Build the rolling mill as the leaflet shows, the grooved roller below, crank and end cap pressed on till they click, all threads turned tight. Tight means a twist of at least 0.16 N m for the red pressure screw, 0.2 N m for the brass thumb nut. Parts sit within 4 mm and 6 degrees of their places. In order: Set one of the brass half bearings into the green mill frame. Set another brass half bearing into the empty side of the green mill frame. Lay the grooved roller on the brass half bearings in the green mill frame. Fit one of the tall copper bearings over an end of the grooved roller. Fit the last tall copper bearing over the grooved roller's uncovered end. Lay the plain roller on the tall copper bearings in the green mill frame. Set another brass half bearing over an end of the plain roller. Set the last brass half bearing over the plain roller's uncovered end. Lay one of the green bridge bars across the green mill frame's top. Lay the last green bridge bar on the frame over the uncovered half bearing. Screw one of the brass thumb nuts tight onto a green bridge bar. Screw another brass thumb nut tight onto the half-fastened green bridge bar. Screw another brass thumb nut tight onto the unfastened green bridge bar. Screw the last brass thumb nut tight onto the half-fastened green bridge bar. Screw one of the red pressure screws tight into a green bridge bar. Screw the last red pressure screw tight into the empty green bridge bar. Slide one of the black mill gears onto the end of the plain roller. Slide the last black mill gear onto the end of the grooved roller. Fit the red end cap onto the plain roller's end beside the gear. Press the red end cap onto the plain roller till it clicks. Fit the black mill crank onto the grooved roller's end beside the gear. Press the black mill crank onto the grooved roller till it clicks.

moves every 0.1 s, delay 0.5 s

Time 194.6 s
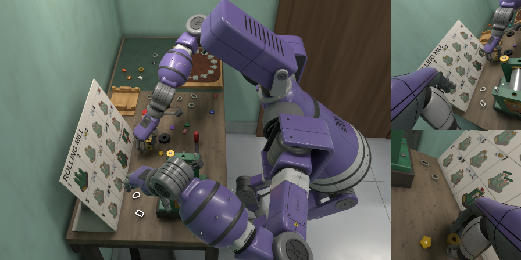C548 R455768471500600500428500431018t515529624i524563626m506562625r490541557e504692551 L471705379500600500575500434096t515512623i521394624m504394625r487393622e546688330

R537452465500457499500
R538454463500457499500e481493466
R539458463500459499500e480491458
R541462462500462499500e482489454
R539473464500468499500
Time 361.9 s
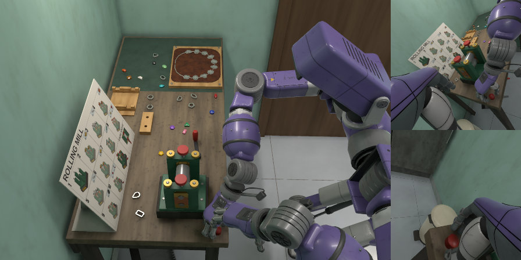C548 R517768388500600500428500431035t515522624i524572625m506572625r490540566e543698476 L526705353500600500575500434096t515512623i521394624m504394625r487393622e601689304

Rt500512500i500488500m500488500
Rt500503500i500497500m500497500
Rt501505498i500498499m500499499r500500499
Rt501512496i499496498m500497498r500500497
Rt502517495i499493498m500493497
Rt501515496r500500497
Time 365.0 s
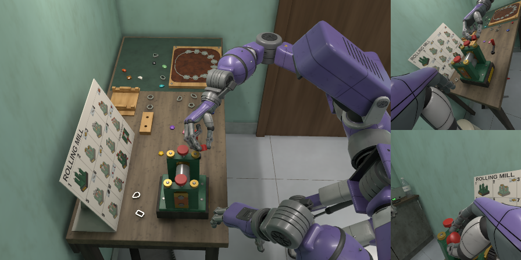C548 R505713428518561423408484465016t515532624i524563625m506563625r490542556e565699531 L526705354500600500575500434096t515512623i521394624m504394625r487393622e601689304

R489541498485505501500e509557462
R493536483488504501500
R496528478491504501500
R499517483
R500507493498501500500
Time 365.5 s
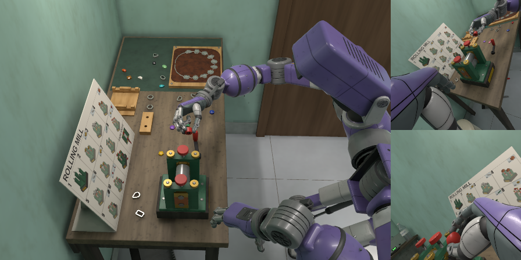C548 R494723454504520402403477491016t515532624i524563625m506563625r490542556e582728535 L526705354500600500575500434096t515512623i521394624m504394625r487393622e601688304

hold
hold
hold
hold
R500500499t501514495i498492497r500501500
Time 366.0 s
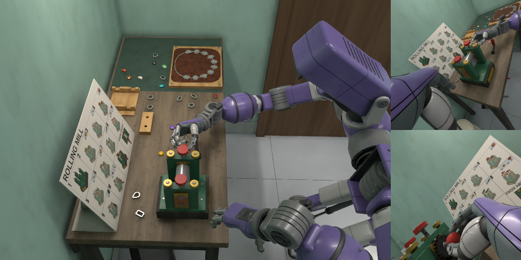C548 R490739448497501400403474503016t515532624i524563625m506563625r490542556e585749518 L526705353500600500575500434096t515512623i521394624m504394625r487393622e601688304

R500500497499498500500
R500499495499497500500
R500499494
R500500494
R500500494
R500500494
R500500493
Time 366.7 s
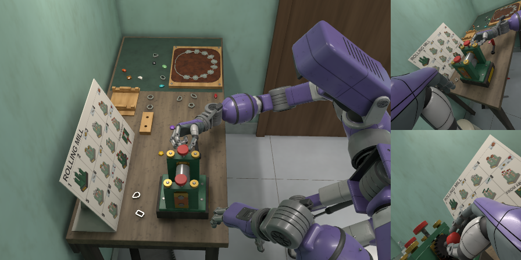C548 R490739447498500400403474502016t515532624i524563625m506563625r490543556e585749517 L526705354500600500575500434096t515512623i521394624m504394625r487393622e601688304

R500500493
R500500494
R500500494
hold
hold
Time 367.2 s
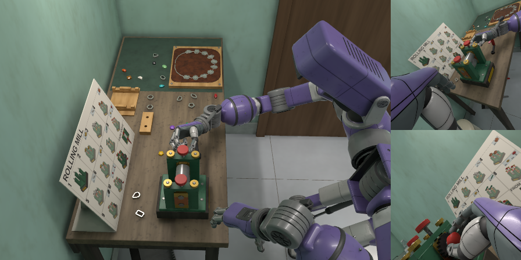C548 R490739445499500400403474501016t515532624i523563625m506563625r490543556e583750516 L526705354500600500575500434096t515512623i521394624m504394625r487393622e601688304

R500500500
hold
hold
hold
hold
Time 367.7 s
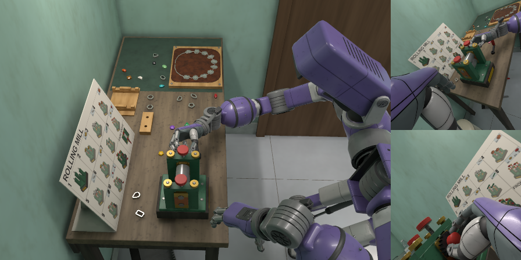C548 R490739442499500400403474501016t515531624i523562624m506563624r490543556e583750514 L526705354500600500575500434096t515512623i521394624m504394625r487393622e601688304

hold
Rt501508498i499497499m500497499
Rt501500500i500499500m500499500
Rt500499500i500501500m500501500
Rt500499500i500502500m500502500
R501500499t500499500m500502500
hold
R500501503
R500501508500501500500
R501501512500502500500
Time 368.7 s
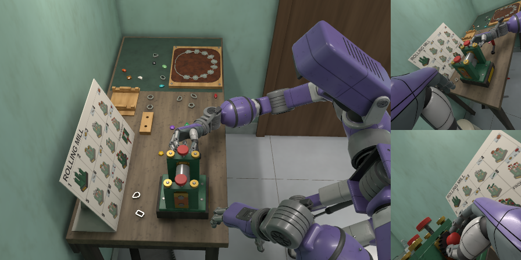C548 R490739442499500400403474501019t515530624i524563625m506564625r490543556e583750514 L526705354500600500575500434096t515512623i521394624m504394625r487393622e601688304

R501500513
R501500510500501500500
R500500505i500499500
hold
hold
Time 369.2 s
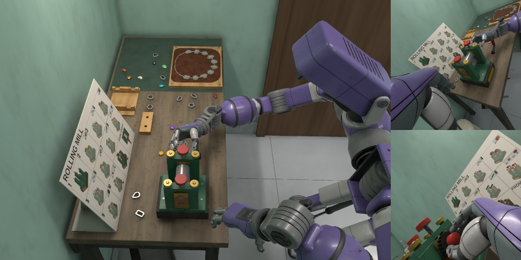C548 R490739444499500400403474501021t515529624i523565625m506566625r490543556e583750515 L526705353500600500575500434096t515512623i521394624m504394625r487393622e601688304

R500500500t500504501i500497501m500496501r500497510
hold
Rt501500500i500496500m500496500
Rt501510497i500496499m500496498
Rt503529489i498488495m500488494r500501498
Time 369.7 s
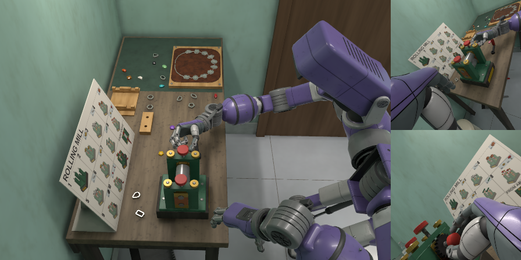C548 R490739447497500400403474503021t515529624i523564625m506566625r490543556e585750517 L526705353500600500575500434096t515512623i521394624m504394625r487393622e601688304

Rt505544478i497480492m499481490r500500497
R500500499t506546474i496477490m499477488r500500497
R500500496i496477490r500500497
R500500493t506543475m501477487r500500497
R500500492i497475489r500500497
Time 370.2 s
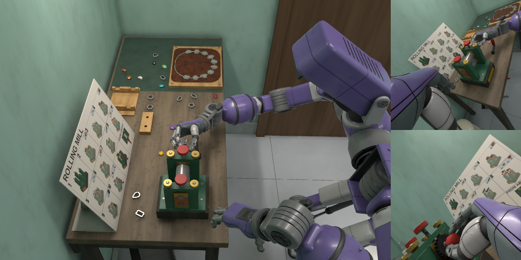C548 R490739448497500400403474503017t515530625i524562626m506563625r490540566e585750517 L526705353500600500575500434096t515512623i521394624m504394625r487393622e601688304

R500500492t503536480i495481491m504475486r500501497
R500500492t501527487i494487494m505477488r500501497
R500499490t501527486m503473486r500501497
R500499489t503530484i493490495m501473487r500501498
R500502488t509531484m500466483
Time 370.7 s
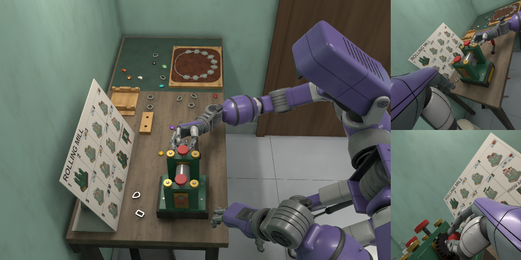C548 R490739446497500400403474503008t517538622i526558624m500565626r490540561e585750516 L526705353500600500575500434096t515512623i521394624m504394625r487393622e601688304

Rt514531483i498496498m497461478r500501499
Ri500503502m496460477r500501499
Ri501506504
Rt513530483m497461478
R502499492i501507504m498463480
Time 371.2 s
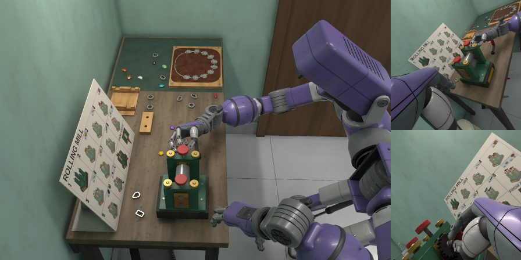C548 R490738445497499400403474504004t507541621i523549621m507572628r490542557e584750515 L526705354500600500575500434096t515512623i521394624m504394625r487393622e601688304

Rt514529484m498465482
R502499495t513528485i501508504
R502498501t511526486m500462479
R502498505i501505502m501461478
R501499508t510524487m501464481
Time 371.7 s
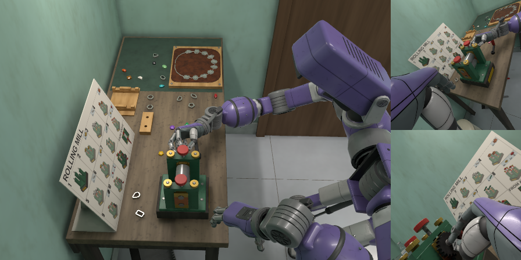C548 R490739444496500400403475504001t509543620i521544618m507573628r490543555e584751515 L526705354500600500575500434096t515512623i521394624m504394625r487393622e601688304

R500501508t509518492i501509504m500468485
R500501503t508513495i501512505m500469486
R500500497i501510504m501462479
R500499493t499510496i499498499m504468484
R500499491t496513495i498493497
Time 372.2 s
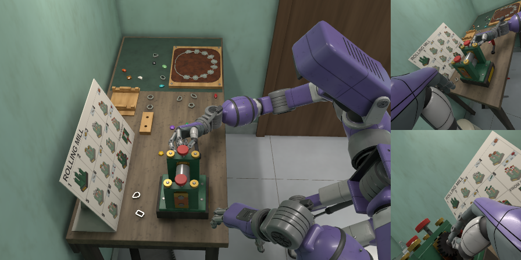C548 R490739445498500400403474502001t513545620i522546620m505575628r490543555e584750515 L526705353500600500575500434096t515512623i521394624m504394625r487393622e601688304

R500500490t496520490m501484495
R500501491t500519490i498489495m501503506
R500501489t500519490i498487495
R499501489m500500501
R500500490t497486506i501502501m501510507r500499502
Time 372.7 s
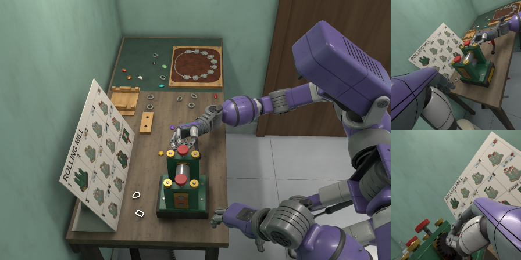C548 R490739445497500400403474503000t523544621i523553623m504562624r490543555e585751515 L526705353500600500575500434096t515512623i521394624m504394625r487393622e601688304

R500500499500500500500t497487506i501500500m501509506r500497511
Rt498495503i500494498m500505504r500498508
Rt499507497i499487496m500496498r500500503
Rt500513494i498485495m499491495r500500497
Rt500512494r500500497
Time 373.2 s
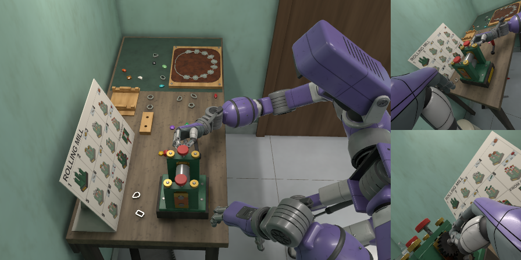C548 R490739443497499400403474503000t518553618i522559625m506546619r490543556e584751514 L526705354500600500575500434096t515512623i521394624m504394625r487393622e601688304

Rt499506497i498490496m500495497r500500497
R502501501501499500500t499497501i498494498m501502501r500501497
R502501504t498489504i499498499m501506503
R502501507t497485505i499499499m500507503r500501498
R502501508t497486505i500498500m500507503r500498507
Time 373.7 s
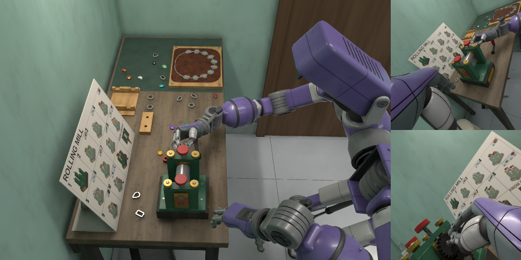C548 R490739444496499400403475504000t518553619i524558625m505549622r490541562e584751514 L526705353500600500575500434096t515512623i521394624m504394625r487393622e601688304

R500501504r500498508
hold
Rt500499500
hold
hold
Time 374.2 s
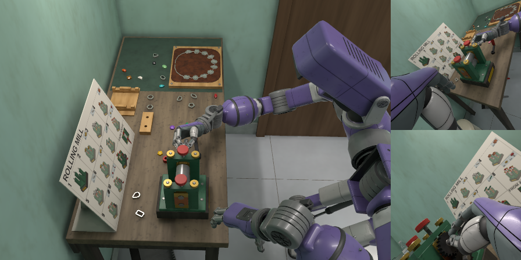C548 R491739445497500400403474503000t517544622i523558625m506553624r490542558e585751515 L526705353500600500575500434096t515512623i521394624m504394625r487393622e601688304

R499499501
R499499499
R499499495
R500500491
R500500489
R500500489
R500500490
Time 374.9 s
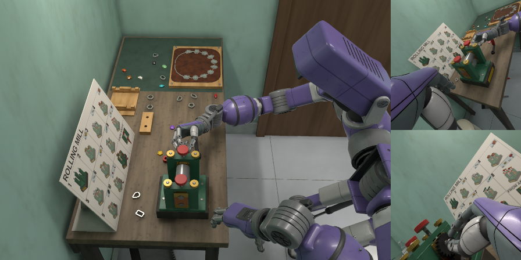C548 R490739446497500400403474503004t515537624i524557625m506556625r490540566e585751515 L526705353500600500575500434096t515512623i521394624m504394625r487393622e601688304

R499500493
R500500493t500501500
hold
hold
R501500502
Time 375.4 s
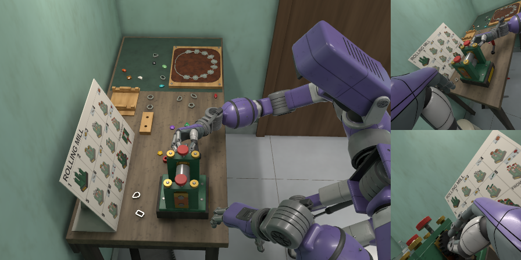C548 R490739442497500400403474503004t515537624i524557626m506556625r490540566e584751514 L526705353500600500575500434096t515512623i521394624m504394625r487393622e601688304

R501500511t500502500
R500500519
R501500521
R500500514t500500499
R500500505t500499500
hold
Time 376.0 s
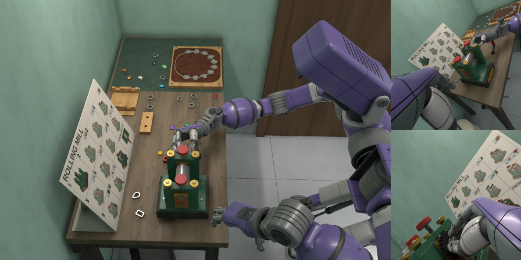C548 R490739442498500400403474502004t515537624i524556625m506556625r490540566e584751514 L526705354500600500575500434096t515512623i521394624m504394625r487393622e601688304

hold
hold
Rt500495501i500507502m500497498
Rt499480503i499523504m499488485
Rt500463501i496537501m499484466
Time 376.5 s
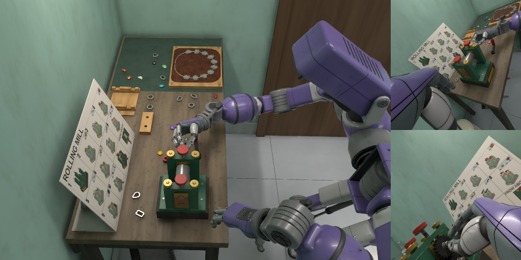C548 R490739449497500400403475503003t515538624i524557625m506556625r490540566e586751516 L526705354500600500575500434096t515512623i521394624m504394625r487393622e601688304

Rt500459498i492539496m500491457
Rt501470496i493526495m501500467
Ri495513496
Rt500494498
hold
R498501501501500500500t500502501i500497501
R490507506508500498500t500508501i500492502
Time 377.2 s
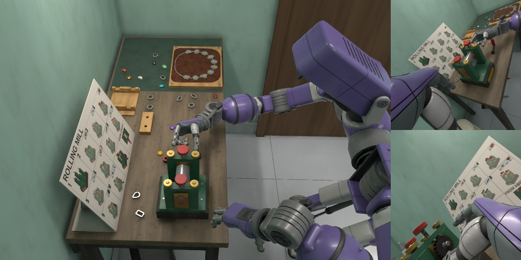C548 R490739449497500400403474503048t515503627i520593628m505540590r490540566e586751516 L526705353500600500575500434096t515512623i521394624m504394625r487393622e601688304

R481514510517499495500t500514501i500489501
R473520514528498493500i500488501e469455523
R470524515536497491500t500509501i500488500
R470528516540498491500t500503499i500488500
R473531514540499492500t500503498i500489500
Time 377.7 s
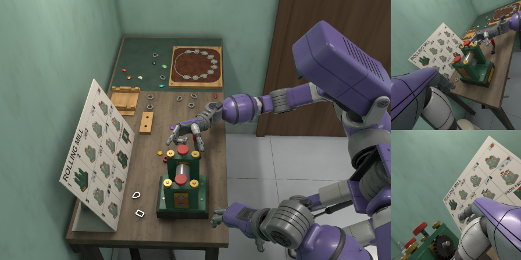C548 R490739449497500400403474503071t515488623i515605624m506543575r490540566e585750516 L526705353500600500575500434096t515512623i521394624m504394625r487393622e601688304

R479531510534499495500t500507499i500489500
R486528505525499497500t500509500i500489500
R494518502514499498500t500511500i500495500
R498506500t500511500i500496500
Rt500509500
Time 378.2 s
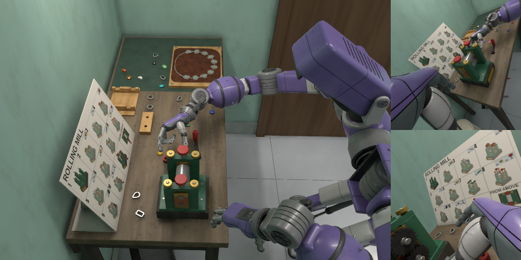C548 R479750455503542409401487491047t515504626i515588626m506543575r490540566e570729523 L526705354500600500575500434096t515512623i521394624m504394625r487393622e601688304

Rt500508499i501487498m500500499r500501499
Rt500500499i500499500m500501500r500501500
Rt500504499i500496499
R500502500t500500501i499505501r500500501
R500504500
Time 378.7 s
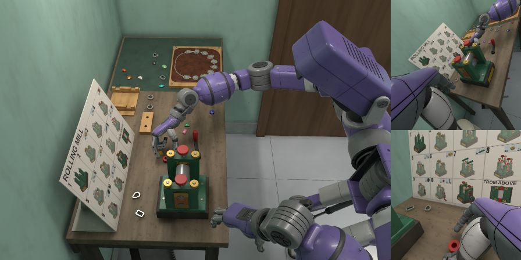C548 R471764460509576436401500486028t515515625i515574626m506543574r490540566e561721518 L526705353500600500575500434096t515512623i521394624m504394625r487393622e601688304

R500505500
R500505500
R500506500
R500506500
R500507501
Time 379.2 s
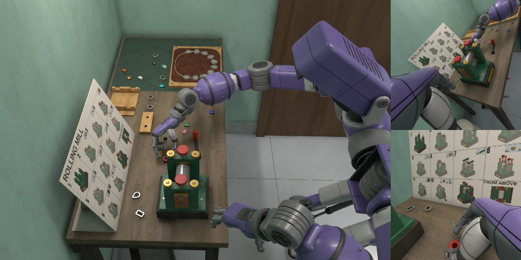C548 R471764460509577436401500486017t515523624i516568625m506544574r490541566e561721518 L526705353500600500575500434096t515512623i521394624m504394625r487393622e601688304

R500507501
R500506500
R500505499
R500504500
hold
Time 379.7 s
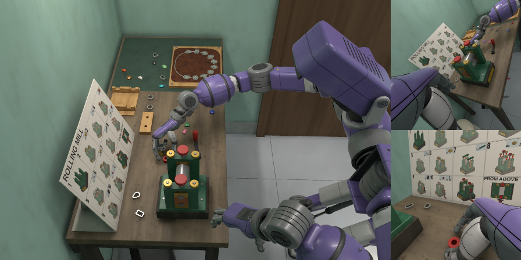C548 R471767460509576436401500486020t515523625i515571626m506544574r490540566e561722517 L526705353500600500575500434096t515512623i521394624m504394625r487393622e601688304

hold
Rt500504500i500497500
Rt499510500i500491500
Rt500513500i501487500
Rt500507498i501494498m500500499r500500499
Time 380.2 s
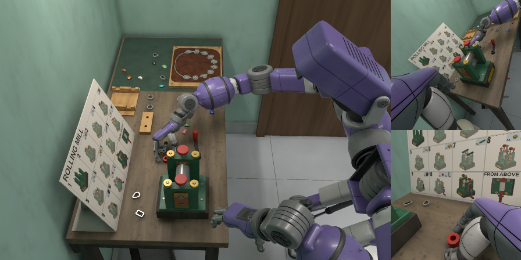C548 R471770460509576436401500486020t515523625i515571626m506544574r490540566e561724516 L526705353500600500575500434096t515512623i521394624m504394625r487393622e601688304

Rt500510497i501491497m500500497r500500497
Rt500507498i500494498
Rm500500497r500500497
Rt500506498m500500497r500500497
Ri501494498m500500497
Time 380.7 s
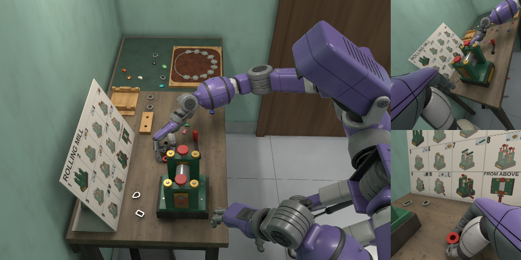C548 R471770460509576436401500486010t515529625i515565626m506544574r490540566e561724516 L526705353500600500575500434096t515512623i521394624m504394625r487393622e601688304

hold
Rm500500498r500501498
hold
R500498500
R500496500501500500500
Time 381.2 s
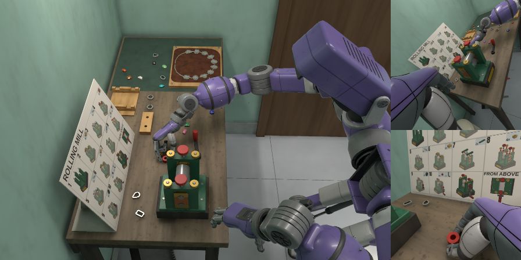C548 R471770460509576436401500486009t515530625i515564626m506544570r490541562e561724516 L526705353500600500575500434096t515512623i521394624m504394625r487393622e601688304

R500490501506500501500
R501485503512499502500e497478510
R502483506518499503500
R503486508523499503500t501507498i501493498m500500499
R503491508526498504500t501508498i501492498m500500498r500500499
R503495508530498505500t501509498i501491498m500500497r500501498
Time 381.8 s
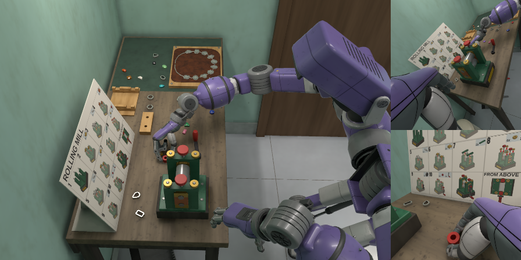C548 R471769460509577436401500486009t515530624i515564625m506544568r490542559e561723517 L526705353500600500575500434096t515512623i521394624m504394625r487393622e601688304

R504498509533498506500t501511497i501490497m500500497
R504499509534498506500t501512497i502489497r500501498
R504500510534498506500i502488497e490485488
R504500510534498507500m500501499e489486486
R504500510534498507500
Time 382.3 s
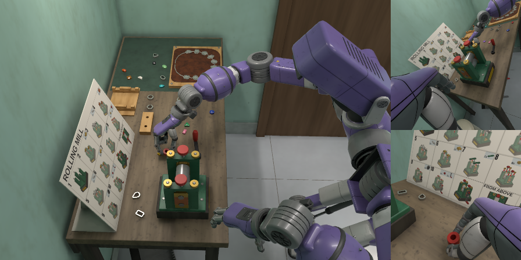C548 R472763464506594465401500484009t515530624i515564625m506544567r490542559e559711521 L526705353500600500575500434096t515512623i521394624m504394625r487393622e601688304

R505502509533498507500
R504505509530498506500
R504510508526499505500
R503515508523499505500t501510498i501490497e492506481
R502518506519499504500t501506499i501493498
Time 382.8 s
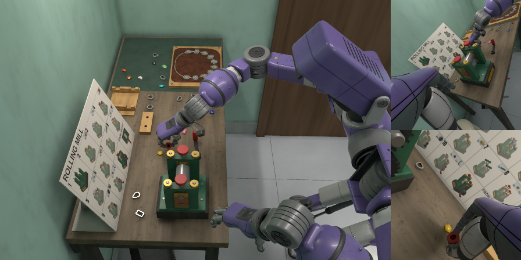C548 R474763471495597524402500480009t515530624i515564626m506545564r490543556e554703516 L526705353500600500575500434096t515512623i521394624m504394625r487393622e601688304

R501515504512499502500t501505499i501495499m500499501r500500501
R501510501m500499502r500499502
Rm500499503
R500502500
hold
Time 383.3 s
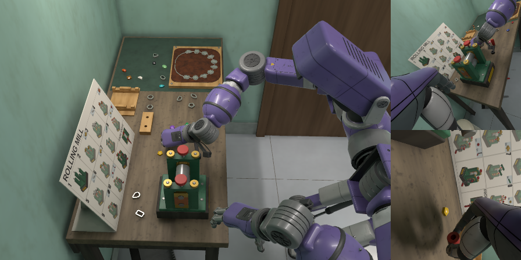C548 R476766478484572567403500478009t515530624i515564626m506545563r490543556e550704507 L526705353500600500575500434096t515512623i521394624m504394625r487393622e601688304

hold
Rt500505499m500500501r500500501
Rt500502500i500498500
Rt500499500i500501500m500500499r500500499
Ri500501500m500500499r500500499
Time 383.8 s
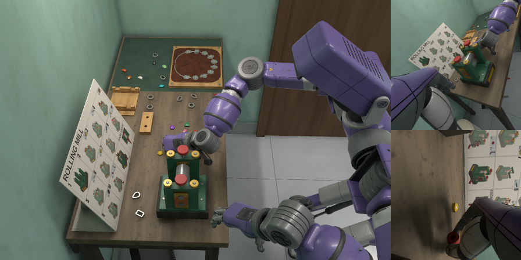C548 R476770479482564575403500477009t516530625i516564626m506544566r490542558e549706504 L526705354500600500575500434096t515512623i521394624m504394625r487393622e601688304

Rt500498500i500502500
Rt501498500i500502500
Rt500495500i500504500m500500501r500500501
Rm500499503r500499504
Rm500500506r500499505
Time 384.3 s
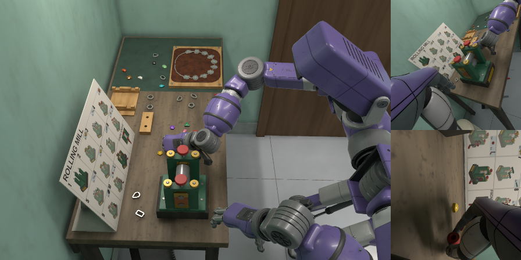C548 R476770479482564575403500477010t515529625i515565626m506544566r490542559e549706504 L526705353500600500575500434096t515512623i521394624m504394625r487393622e601688304

Rm500500506r500499505
Rm500500505r500499504
hold
hold
hold
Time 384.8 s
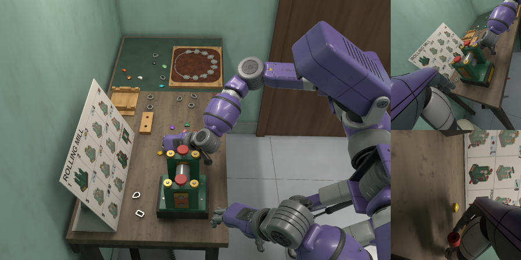C548 R476770479483564575403500477018t515524625i515570626m507543568r490541561e549706504 L526705353500600500575500434096t515512623i521394624m504394625r487393622e601688304

hold
R500499501493500499500r500500501
R500497502485500497500
R500496504477501495500
R499497505472500493500
R499497506467500492500i499499499e518495533
R498497507462500491500e520495533
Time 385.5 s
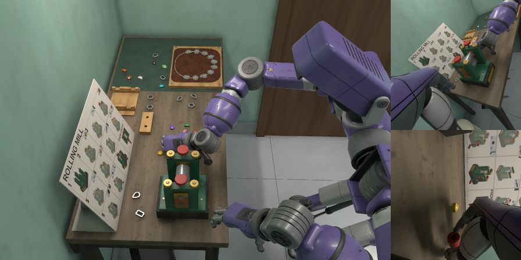C548 R476770479483565574403500477018t515523625i516570626m507543574r490540565e549706504 L526705353500600500575500434096t515512623i521394624m504394625r487393622e601688304

R498498507460500490500
R498499508458500490500
R498500508459500491500
R498501509460500491500
R498502507463500492500
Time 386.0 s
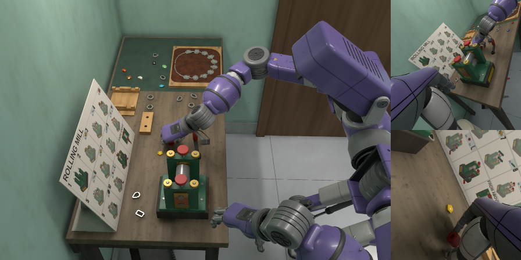C548 R476769479492593536403500477018t515523625i515570625m507543574r490540566e555704517 L526705353500600500575500434096t515512623i521394624m504394625r487393622e601688304

R498502506465500492500
R499503504470500493500
R500503502477500495500
R500502501486500497500
R500501500494500499500
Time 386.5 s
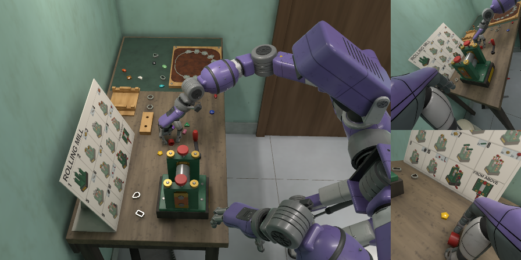C548 R475769481508594466403500477018t515523625i515569625m507543574r490540566e564710527 L526705354500600500575500434096t515512623i521394624m504394625r487393622e601688304

hold
hold
hold
R499500500
Rt500507499i500495500
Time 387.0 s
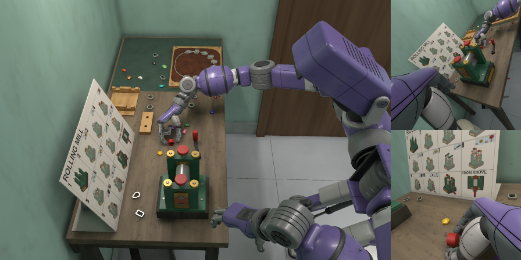C548 R475769481516571431403500477018t515523625i515569625m507543574r490540566e563721521 L526705353500600500575500434096t515512623i521394624m504394625r487393622e601688304

Rt500512500i501490501
Rt500512500i501489500
Rt500504499i500496499r500500499
R500500500t501510496i502490496m500500498r500500497
Rt502516494i503485494m500500497
Rm500500497r500500497
